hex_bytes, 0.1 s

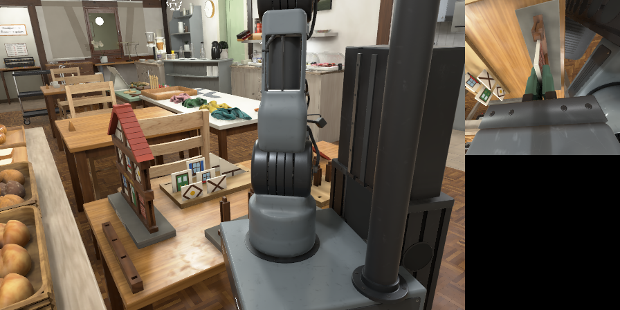R 154 332 892, 0 100 0, 54 0 -84, 5. Base. Camera 521, -1 33 94, 100 4 0

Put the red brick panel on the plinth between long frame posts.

8017FF816800800800FFF800800800
